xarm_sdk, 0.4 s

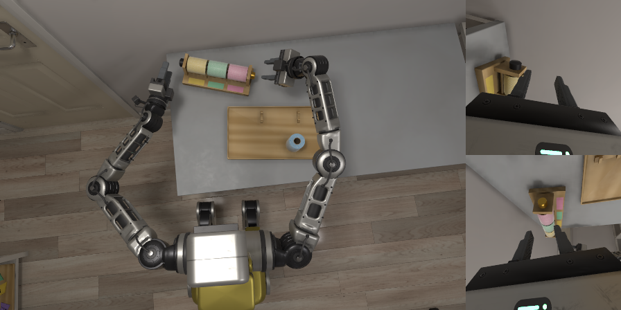R 664 -166 982, 34 58 -74, -94 22 -26, 42. L 689 194 957, 96 -22 -14, 14 -3 99, 48. Base. Camera 210 -36 1905, 16 0 -99, -3 -100 -1
right.set_servo_cartesian([663.5, -165.8, 981.9, -160.6, 38.0, -90.7])
right.set_gripper_position(325)
left.set_servo_cartesian([688.6, 193.8, 957.1, 98.0, 0.0, 76.9])
left.set_gripper_position(370)
base.move(0.0, 0.0, 0.0)

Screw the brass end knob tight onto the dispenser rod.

right.set_servo_cartesian([663.0, -164.2, 986.6, -160.7, 38.1, -90.7])
left.set_servo_cartesian([687.2, 194.9, 961.5, 98.0, 0.0, 76.9])
